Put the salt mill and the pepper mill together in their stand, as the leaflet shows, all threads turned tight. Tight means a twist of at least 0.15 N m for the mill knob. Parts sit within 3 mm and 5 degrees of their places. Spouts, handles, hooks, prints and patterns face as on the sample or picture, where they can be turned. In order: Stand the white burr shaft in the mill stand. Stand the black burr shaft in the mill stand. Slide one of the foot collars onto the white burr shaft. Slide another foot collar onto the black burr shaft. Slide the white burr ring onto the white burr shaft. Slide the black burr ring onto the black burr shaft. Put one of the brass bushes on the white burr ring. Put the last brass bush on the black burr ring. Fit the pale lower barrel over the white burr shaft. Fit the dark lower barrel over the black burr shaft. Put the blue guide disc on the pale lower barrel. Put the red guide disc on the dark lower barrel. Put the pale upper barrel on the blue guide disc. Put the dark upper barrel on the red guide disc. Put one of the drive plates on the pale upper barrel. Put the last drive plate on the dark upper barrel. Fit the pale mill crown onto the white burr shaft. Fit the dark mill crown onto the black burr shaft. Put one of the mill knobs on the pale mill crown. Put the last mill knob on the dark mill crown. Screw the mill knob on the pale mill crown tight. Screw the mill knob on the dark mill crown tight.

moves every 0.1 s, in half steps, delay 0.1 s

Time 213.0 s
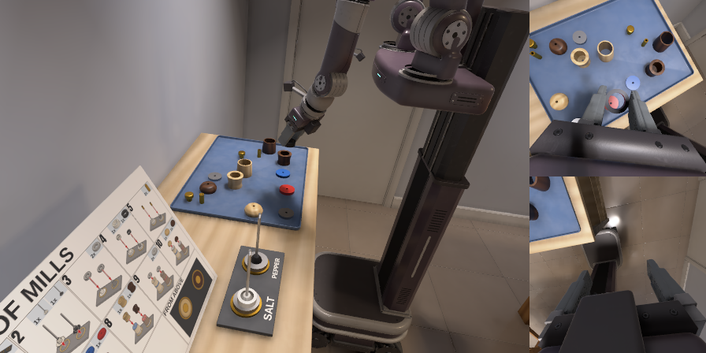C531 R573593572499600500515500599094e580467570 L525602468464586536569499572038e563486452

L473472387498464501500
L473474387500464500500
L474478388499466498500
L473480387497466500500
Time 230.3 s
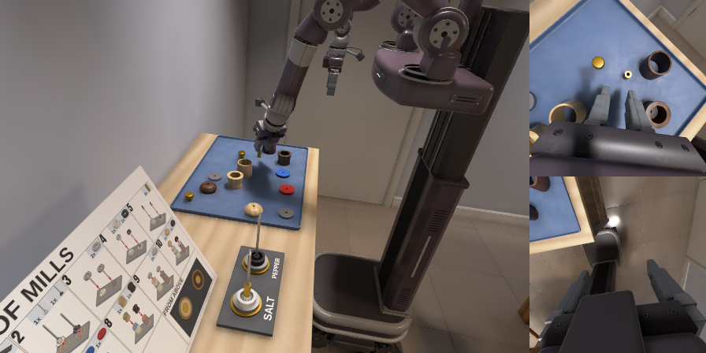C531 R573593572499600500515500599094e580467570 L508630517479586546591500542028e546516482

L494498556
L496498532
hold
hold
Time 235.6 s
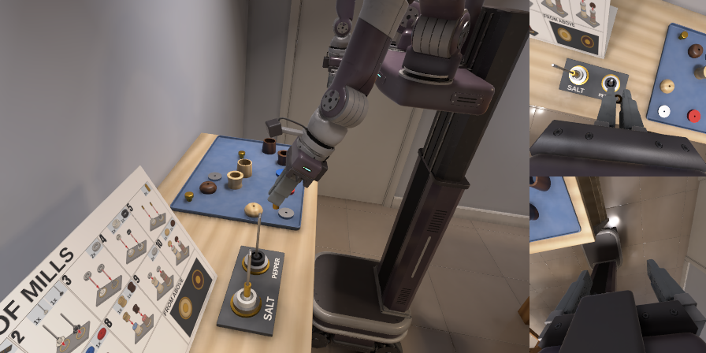C531 R573593571499600500515500599094e580467570 L514598390456590504507500600013e565487414

hold
hold
hold
hold
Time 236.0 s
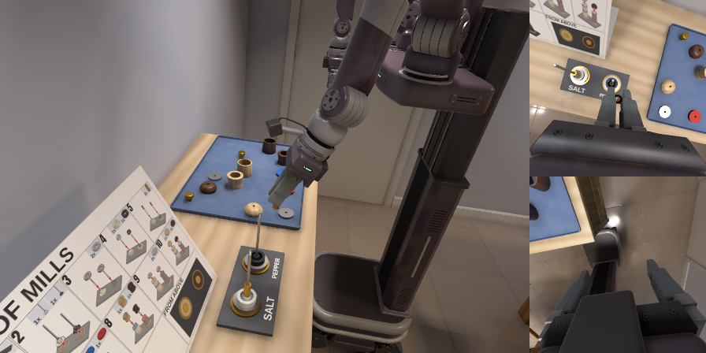C531 R573593571499600500515500599094e580467570 L514598390456590503507500600013e565487414

hold
L502496503
hold
L502496503
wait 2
L485498496
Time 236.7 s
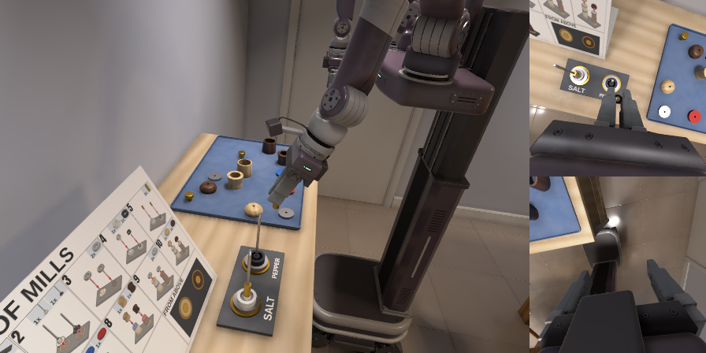C531 R573593571499600500515500599094e580467570 L514598390456590503507500600013e565487415

L470498492
L465502493
L470506492
L481508494
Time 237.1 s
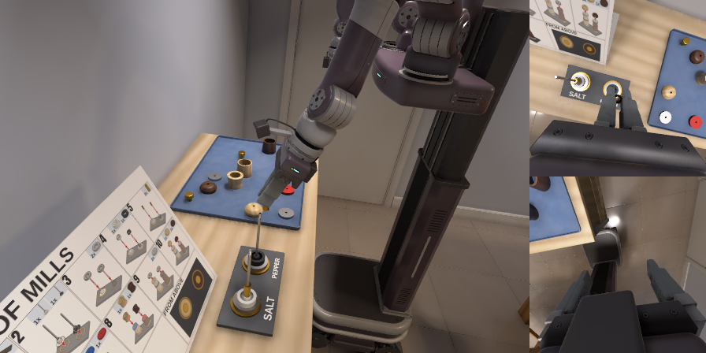C531 R573593571499600500515500599094e580467570 L507599388456590504507499600013e561490414

L494510499
L498512501
L501516502
L501512502
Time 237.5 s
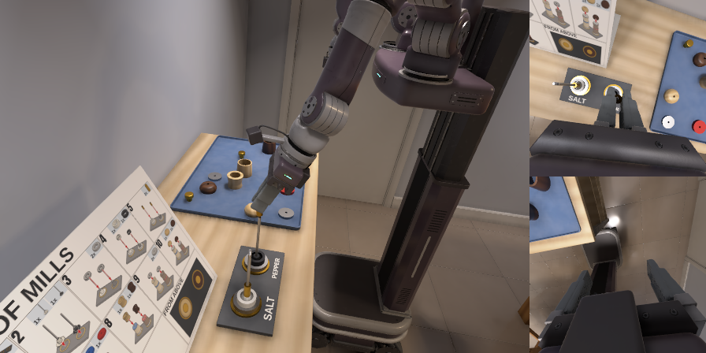C531 R573593571499600500515500599094e580467570 L506602388456590504507500600013e560492413

L501508502
hold
hold
hold
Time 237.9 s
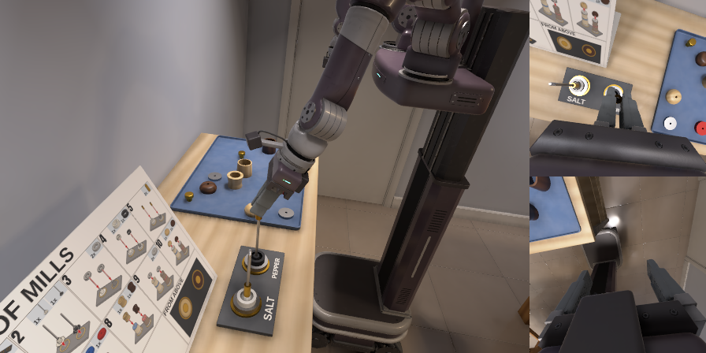C531 R573593571499600500515500599094e580467570 L505604387456590503507500600013e559494413

hold
L505504504499500506500
L507512503500500510500
L506522501500500510500
L506534501500500507500
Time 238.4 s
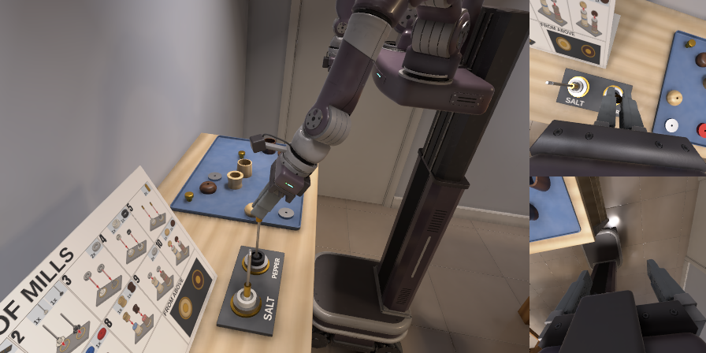C531 R573593571499600500515500599094e580467570 L506607388451587503507500600013e561498412

L506552501
L503564500
L501570502
L501566502
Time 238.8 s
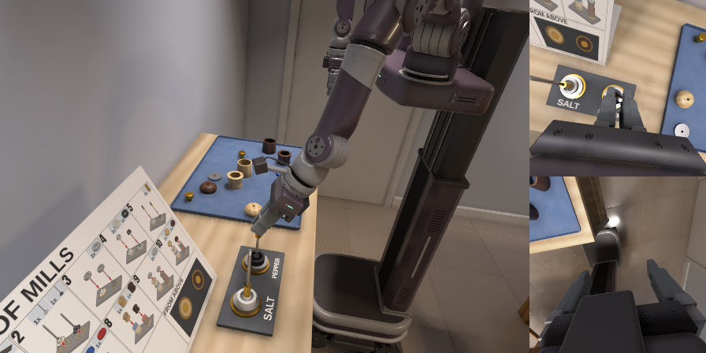C531 R573593571499600500515500599094e580467570 L506620387450587504507500600013e560510411

L504552502
L504540502
L503524500
L501512502
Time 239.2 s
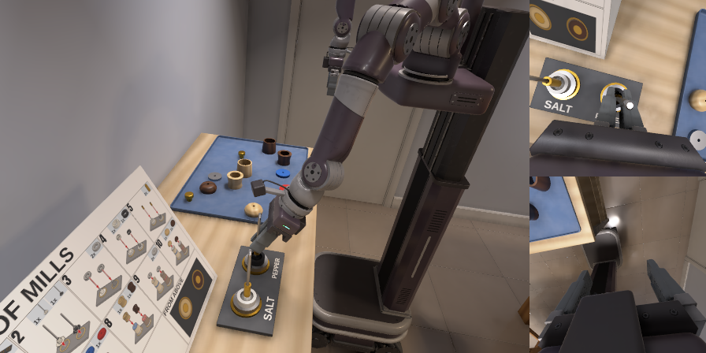C531 R573593571499600500515500599094e580467570 L506630387450586504507500600013e560520410

L502504503
hold
hold
L503498500500500500511
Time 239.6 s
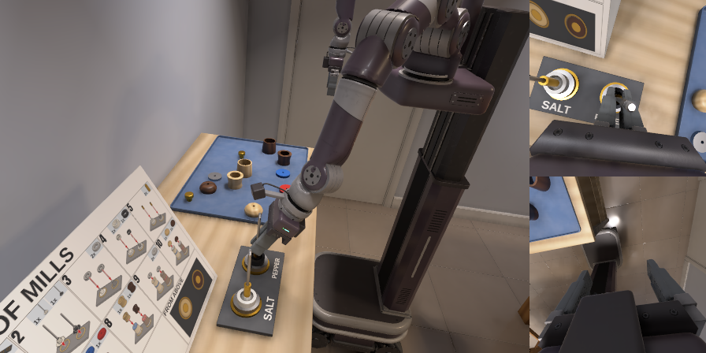C531 R573593571499600500515500599094e580467570 L506631387450586503507500600013e559520410

hold
hold
hold
L504496502
L517490500
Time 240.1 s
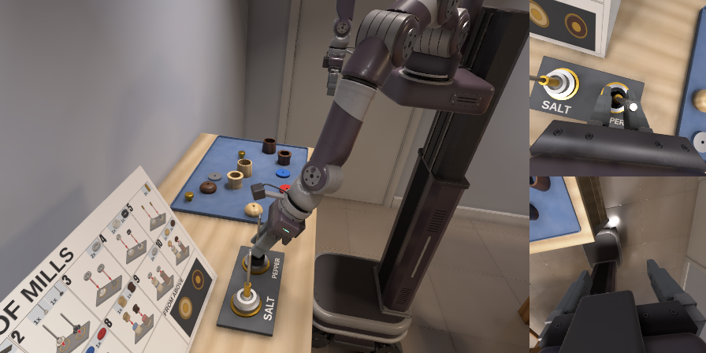C531 R573593571499600500515500599094e580467570 L506631387450587503507500600024e560520410

L534482500
L554474503
L567474514
L548482539501502502500
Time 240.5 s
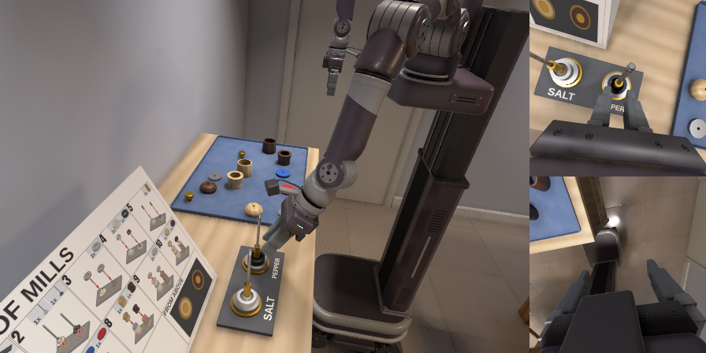C531 R573593571499600500515500599094e580467570 L515627387450586503507501600024e563516409

L518496566502506499500
L490504589502514499500
L470508603500522500500
L464506607500526500500
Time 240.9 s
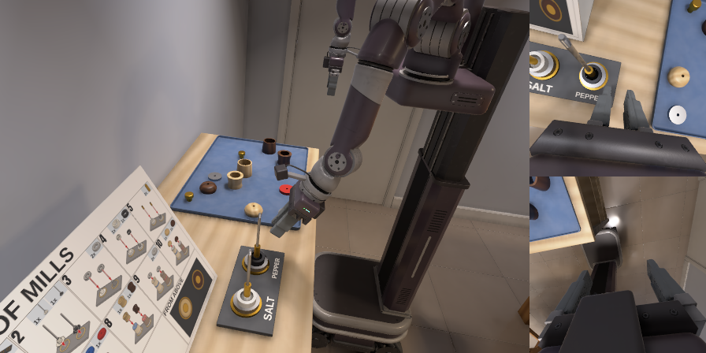C531 R573593571499600500515500599094e580467570 L517627403450586507514500599024e565512415

L465502609500528500500
L469500611501530502500
L473498613503530500500
L477496612503530500500
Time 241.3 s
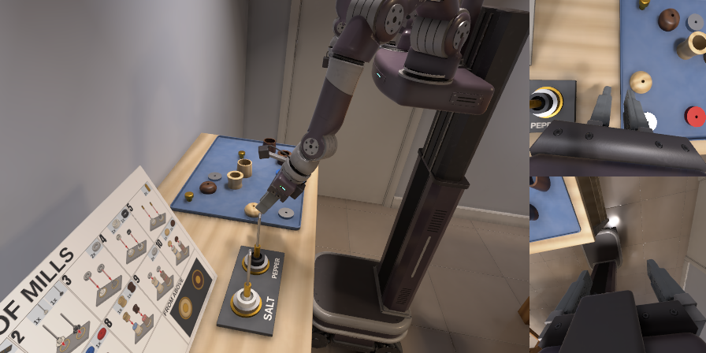C531 R573593571499600500515500599094e580467570 L508628429453586518537500593024e556513430

L478494614500532500540
L480494613500530500540
L481494612501530502538
L481496612501530502500
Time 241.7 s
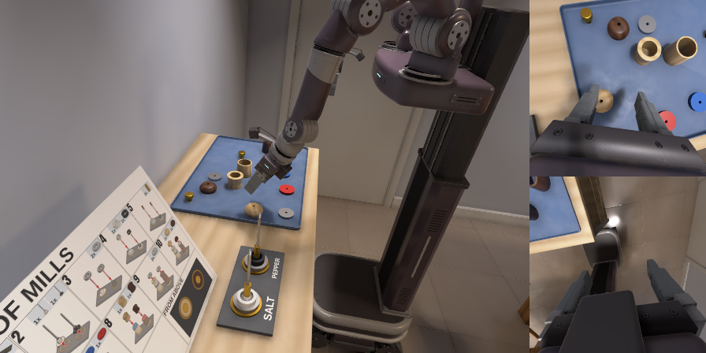C531 R573593571499600500515500599094e580467570 L504627451458587527554500584067e551512441

L481498612503528500500
L480500610503528500500
L478504607501526502500
L476506601501518502500
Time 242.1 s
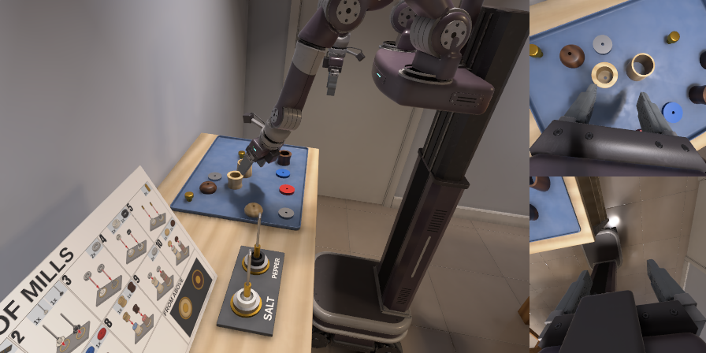C531 R573593571499600500515500599094e580467570 L500628474465587536571500571067e546513454

L477506588
L480504561
L487502537501502502500
L494500516
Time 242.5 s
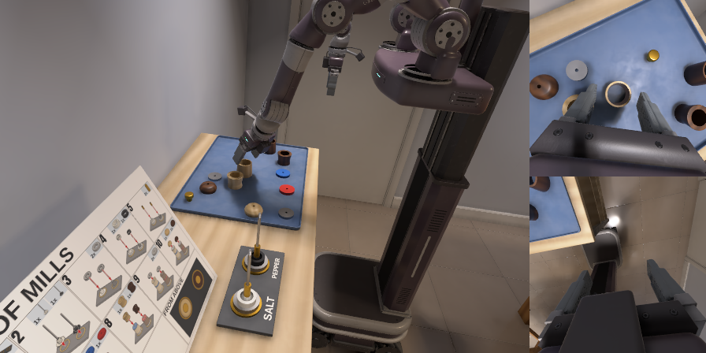C531 R573593572499600500515500599094e580467570 L495629492466586538575500566067e543516467

hold
L500498500
hold
L501500502
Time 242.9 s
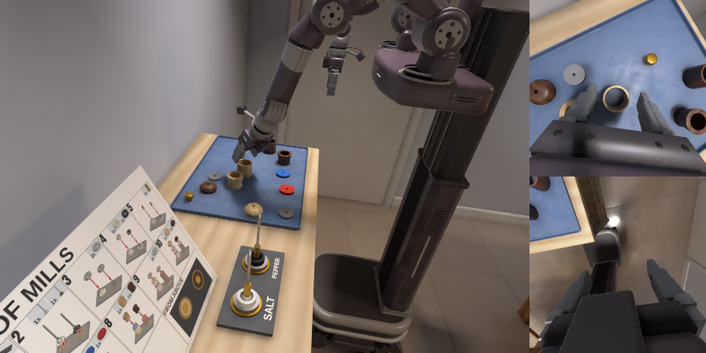C531 R573593572499600500515500599094e580467570 L495629492466586538575500566067e543517468

L502510499
L502518499500498500500
L502524499
L502526499
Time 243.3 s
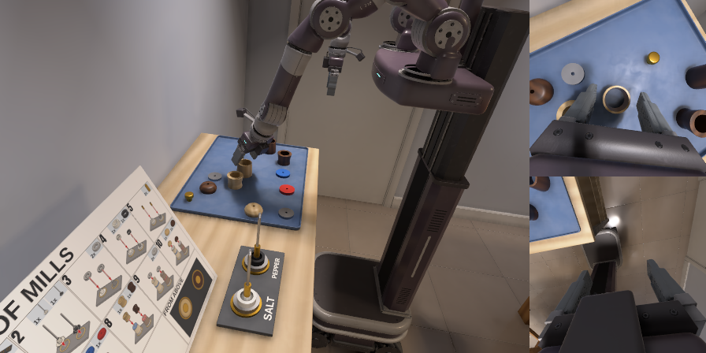C531 R573593572499600500515500599094e580467570 L495633492466586538575500567067e542520468

L502518499500500500500
L502510499
hold
hold
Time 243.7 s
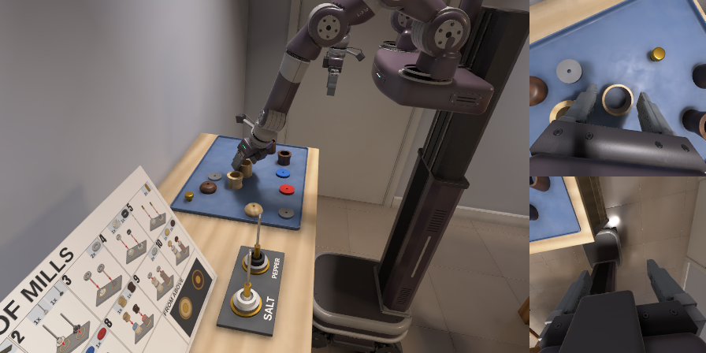C531 R573593572499600500515500599094e580467570 L494637492467586538575500567067e542523468

hold
L503498500500500500460
L503498500500500500460
L503500500500500500460
L502500499500500500490
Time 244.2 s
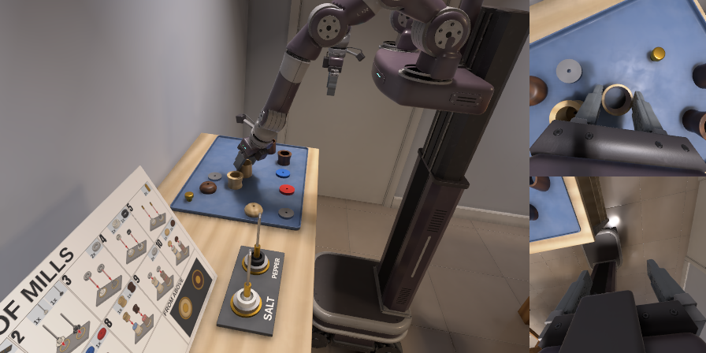C531 R573593572499600500515500599094e580467570 L494636492466586538575500567049e542523468

L503500500500500500490
L503500500500500500490
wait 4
L502484499
L502464496
L501436487
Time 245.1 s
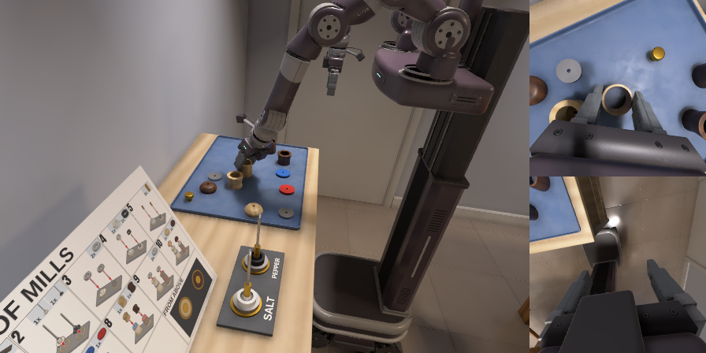C531 R573593572499600500515500599094e580467570 L494634492466586538575500567049e542520468

L503414476500498500500
L505406459500492500500
L505408445500486500500
L504414430502480499500
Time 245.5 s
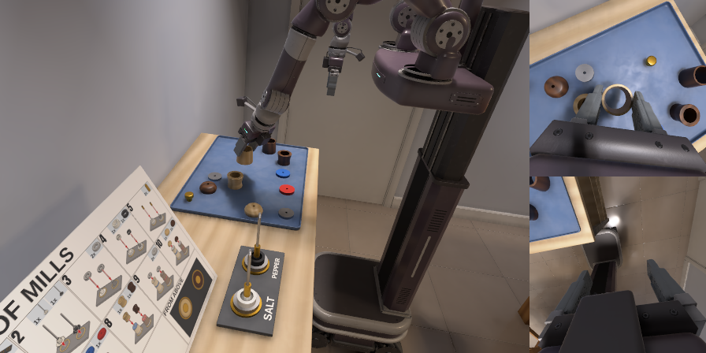C531 R573593572499600500515500599094e580467570 L495619487465586537573500569049e545507465

L505424420500476497500
L506434412499474498500
L505440408499472498500
L506448405500472500500
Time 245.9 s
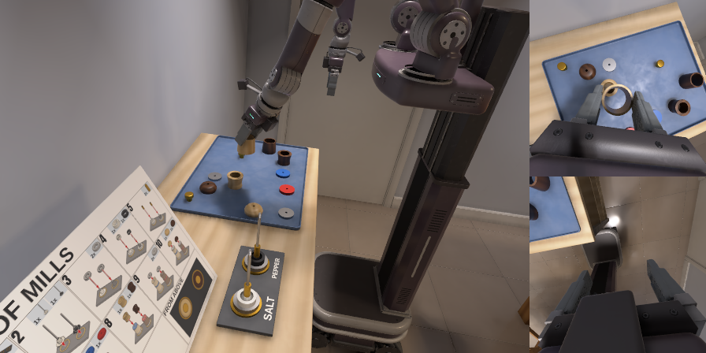C531 R573593572499600500515500599094e580467570 L496601468459586530558500581049e551488454

L507454399500474500500
L506458395499474498500
L506462395499472498500
L508468394497472500500
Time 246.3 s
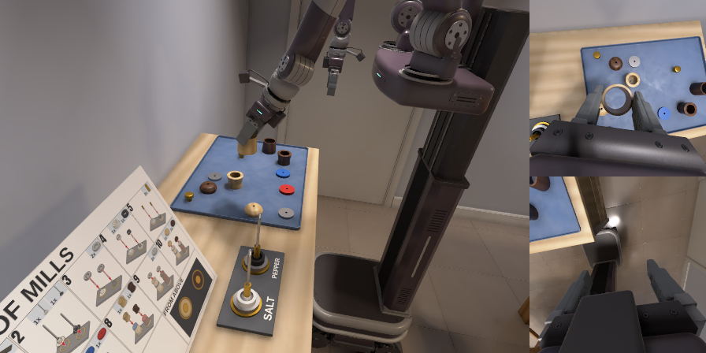C531 R573593571499600500515500599094e580467570 L497592446454586522541499591049e556481444

L507472389498472501500
L509476388500472500500
L509478388499472498500
L510484390497472500500
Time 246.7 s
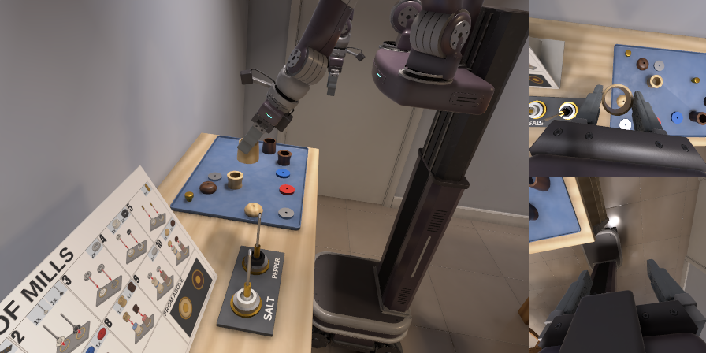C531 R573593571499600500515500599094e580467570 L498587426451586513524499597049e559478436

L509486388498472501500
L509490388498472501500
L510494387497472500500
L509498388497472500500
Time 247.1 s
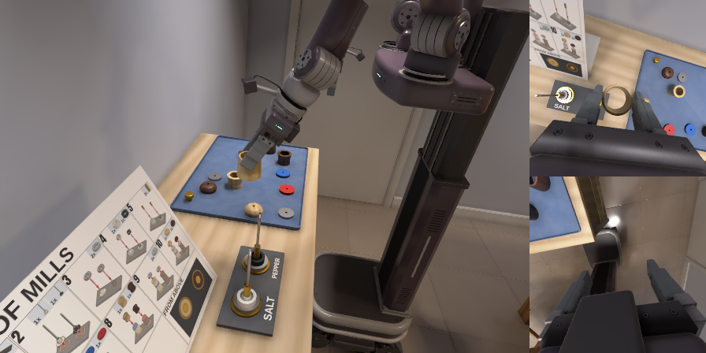C531 R573593571499600500515500599094e580467570 L499584399450586502502499600049e561479423

L510502390498472501500
L511508391498478501500
L510516394498482501500
L509526405
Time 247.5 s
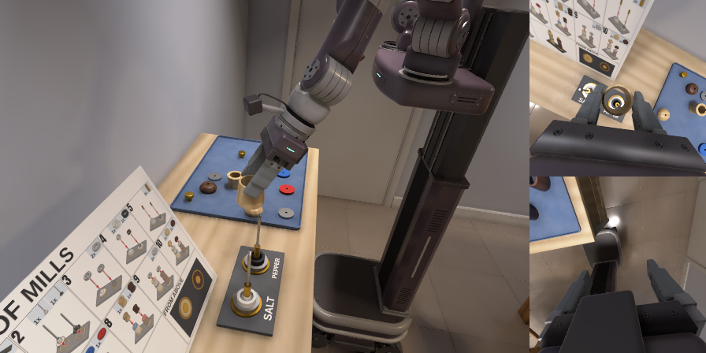C531 R573593571499600500515500599094e580467570 L501586375450587493484499599049e563486412

L506532422
L506530449497498500500
L504522475
L503510490
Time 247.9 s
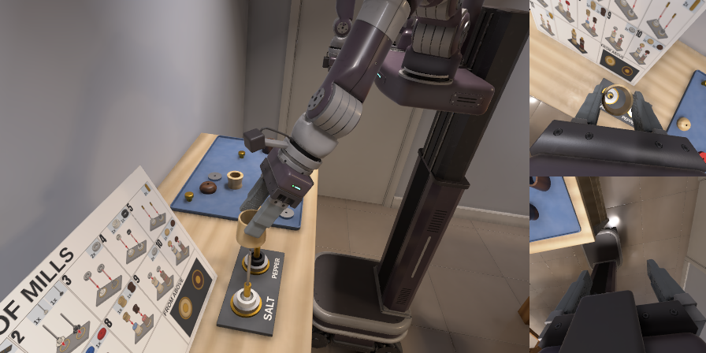C531 R573593571499600500515500599094e580467570 L502593361451587491481499598049e563496406

hold
L503498500
hold
hold
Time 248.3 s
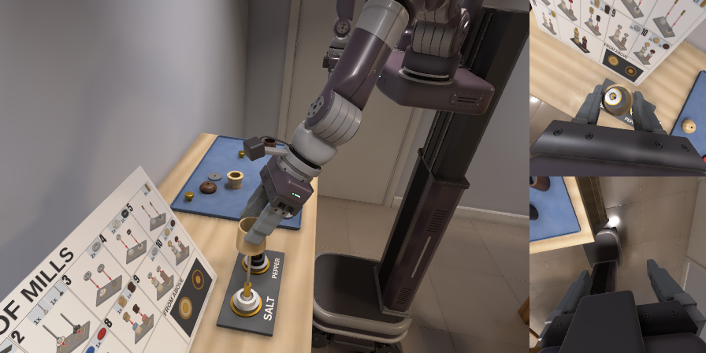C531 R573593571499600500515500599094e580467570 L502594360451587490481500598049e563497405

hold
L501514502
L501536502501500502500
L503566500
